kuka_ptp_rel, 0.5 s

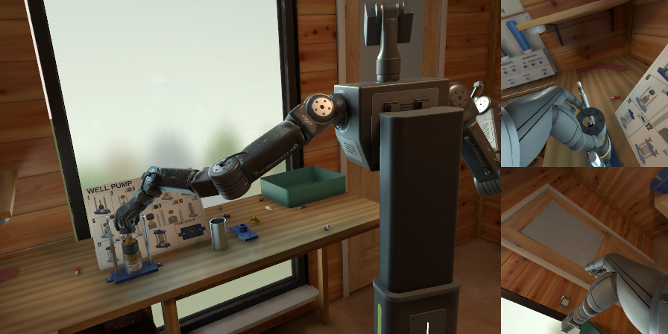R joints -12 25 58 131 77 -56 77, 399 -432 461, 75 65 12, 66 -74 -16, 81, tips 13 -10 103, 18 89 104, 3 90 105, -11 90 102, -24 88 86. L joints -30 58 40 69 25 -60 100, 263 808 177, 39 20 -90, 46 -89 1, 31, tips 13 -9 105, 13 -68 106, 6 -38 53, -9 -36 47, -18 -35 43. Torso joints 893. Base. Camera -973 601 656, 95 -17 -26, -20 -98 -8

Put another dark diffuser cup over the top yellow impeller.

L: PTP_REL {A1 4.17, A2 -0.97, A3 -5.40, A4 -4.71, A5 -1.78, A6 4.19, A7 1.18}
L: GRIP(15.9)
